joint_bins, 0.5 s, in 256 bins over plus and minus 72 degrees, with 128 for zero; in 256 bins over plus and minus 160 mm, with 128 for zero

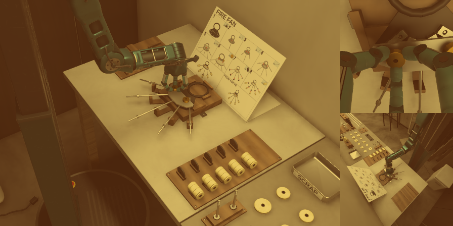R joints -10 6 77 38 -67 109, 422 123 66, -1 0 -100, -32 -95 1, 20, tips 0 -19 152, 15 9 151, -16 9 151. Torso joints 844. Base. Camera 14 -1200 1324, 20 67 -71, 96 -27 1

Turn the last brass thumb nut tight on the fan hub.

114 117 139 76 166 226 9 128 128 128 128 128 128 128 128 128 128 128 128 128
